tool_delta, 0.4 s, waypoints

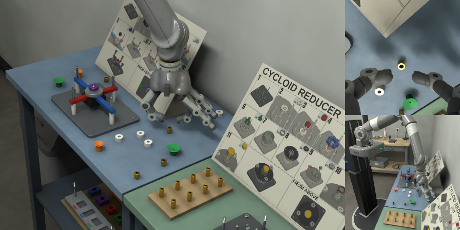R 39 917 1363, 5 100 -1, 99 -5 -15, 32, tips 0 -29 158, 30 125 157, 0 27 160, -30 125 157. Camera 962, 3 55 83, 100 -5 0

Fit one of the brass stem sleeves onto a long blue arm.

R501499531500500499484t500507498i500496504m500487495r500496503
